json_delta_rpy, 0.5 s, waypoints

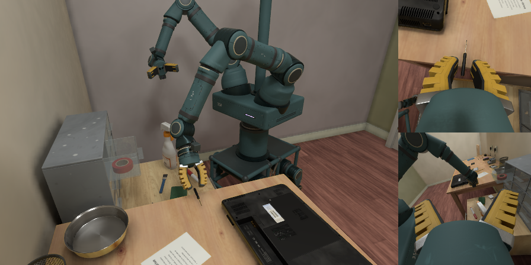R 460 -194 1017, 32 94 -7, 93 -33 -14, 87. L 656 287 761, 26 67 -69, 93 -36 0, 26. Camera 1029 819 1275, -54 -72 -45, -79 61 -4

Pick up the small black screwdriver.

{"right": {"position": {"x": 0.0, "y": -0.1, "z": -0.1}, "rotation": {"roll": 0.0, "pitch": -0.1, "yaw": 0.0}}, "left": {"position": {"x": -4.8, "y": -14.8, "z": -1.1}, "rotation": {"roll": 10.0, "pitch": -4.0, "yaw": -0.5}, "grip": 0.28}}
